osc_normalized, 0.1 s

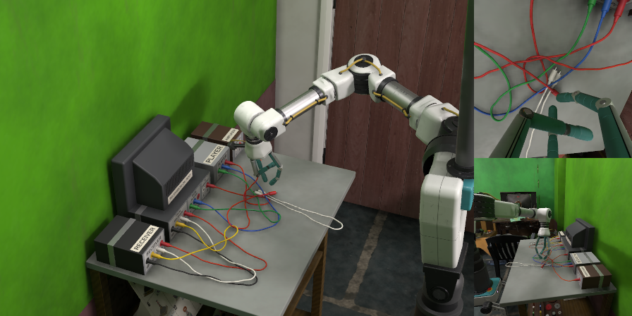R 609 -262 67, -8 -26 -96, -30 -91 28, 40, tips 0 53 154, 11 7 200, -12 6 200. Base. Camera -83 1517 1454, 34 -76 -56, -92 -40 -1

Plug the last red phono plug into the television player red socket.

[0.000, 0.000, 0.000, 0.000, 0.004, -0.006, 0.54, 0.000, 0.000, 0.000, 0.000, 0.000, 0.000, 0.000, 0.000, 0.000, 0.000, 0.000, 0.000]
